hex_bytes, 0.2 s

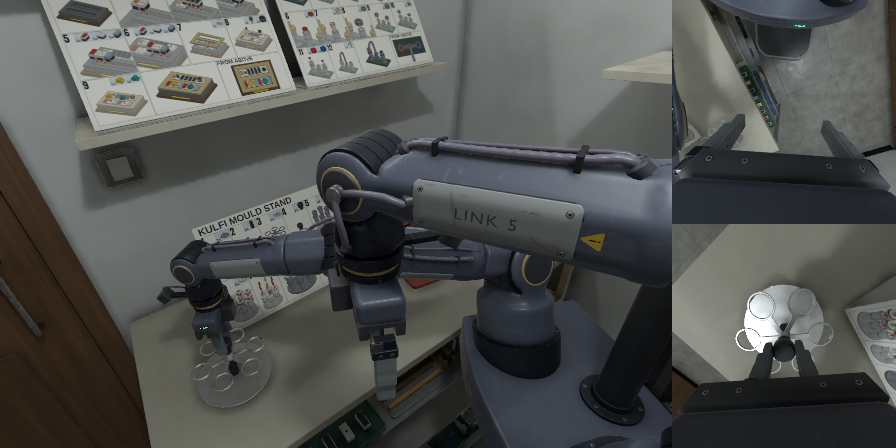R -306 613 546, 0 100 0, -5 0 100, 31. L 16 351 295, 0 100 0, 11 0 -99, 110. Base. Camera 727, -4 51 86, 100 9 0

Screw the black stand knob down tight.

8018027F48017FF8259F6800800800800800800000800800800
